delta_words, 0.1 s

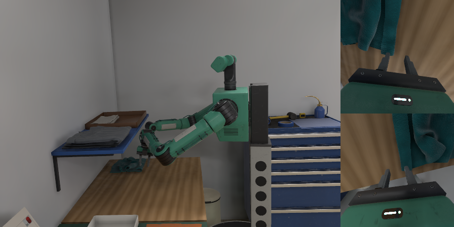R -199 698 2229, -15 99 0, -99 -15 7, 42. L -211 700 2007, -15 99 1, 99 15 -6, 42. Base. Camera 753, -1 18 98, 100 5 0

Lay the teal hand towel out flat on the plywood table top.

R left 21 down 3 away 1 tipright 2 L left 20 down 2 away 3 tipright 2 B500500500
